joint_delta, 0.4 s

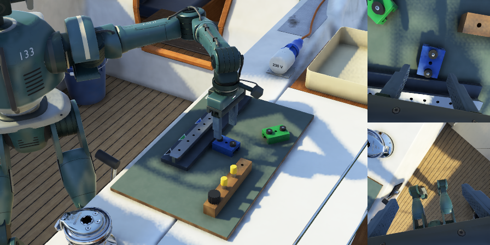R joints 147 10 -124 66 -33 99 -137, 449 -72 344, 0 0 -100, 0 -100 0, 110. L joints 61 96 -54 100 94 -97 42, 339 536 83, 0 1 -100, 60 -80 0, 64. Torso joints 250. Base. Camera 1438 111 956, -78 22 -59, 29 96 -3

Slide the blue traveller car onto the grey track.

L460496456494487583494500 B500500500
